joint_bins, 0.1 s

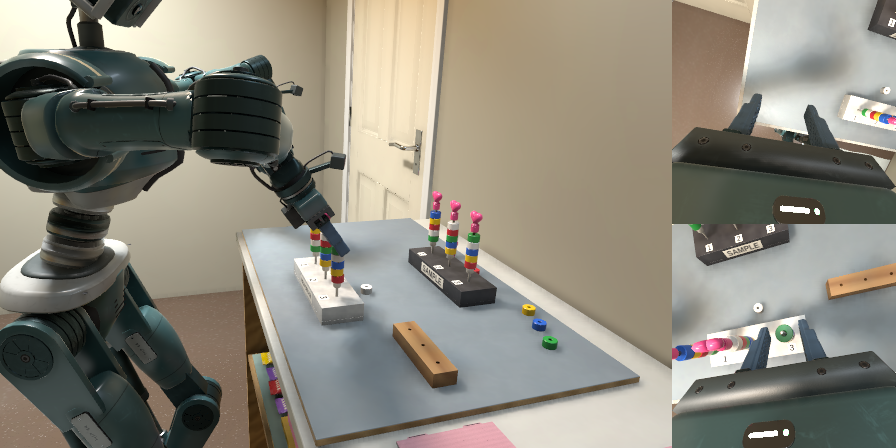R joints 98 36 -109 127 -130 70 89, 445 -80 152, 56 13 -82, 22 -98 0, 40. L joints 107 87 -91 139 -95 92 65, 346 328 244, 32 8 -94, 23 -97 0, 60. Torso joints 420. Base. Camera 367 -906 460, 8 95 -31, 100 -8 2

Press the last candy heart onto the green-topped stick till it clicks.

132 129 131 129 134 130 125 92 128 128 128 128 128 128 128 140 128 128 128 128
